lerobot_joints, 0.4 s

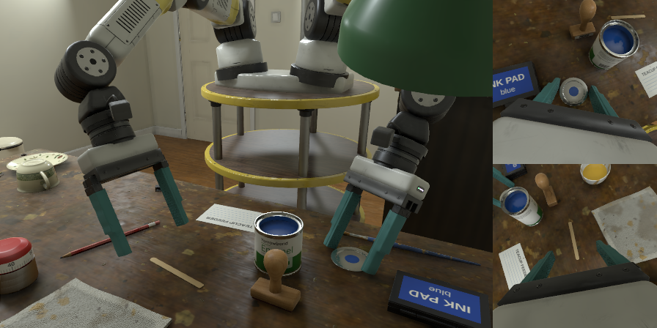R joints -19 77 -19 50 47 54 85, 785 122 777, 7 48 -87, 99 -15 0, 97. L joints 37 53 3 98 59 21 57, 636 385 737, 43 -25 -87, -50 -87 0, 69. Camera 1128 484 1057, -81 -47 -34, -50 87 -1
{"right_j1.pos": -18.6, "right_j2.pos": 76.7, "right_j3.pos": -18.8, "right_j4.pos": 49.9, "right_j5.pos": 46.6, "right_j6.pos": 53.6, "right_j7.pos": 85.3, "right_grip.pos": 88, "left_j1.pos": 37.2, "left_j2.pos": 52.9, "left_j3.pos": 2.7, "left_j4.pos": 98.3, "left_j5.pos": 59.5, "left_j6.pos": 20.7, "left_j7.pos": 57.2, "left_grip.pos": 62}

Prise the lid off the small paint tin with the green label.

{"right_j1.pos": -18.1, "right_j2.pos": 77.8, "right_j3.pos": -18.2, "right_j4.pos": 49.4, "right_j5.pos": 46.9, "right_j6.pos": 53.2, "right_j7.pos": 84.7, "right_grip.pos": 52, "left_j1.pos": 37.1, "left_j2.pos": 52.8, "left_j3.pos": 2.6, "left_j4.pos": 98.4, "left_j5.pos": 59.5, "left_j6.pos": 20.7, "left_j7.pos": 57.3, "left_grip.pos": 80}
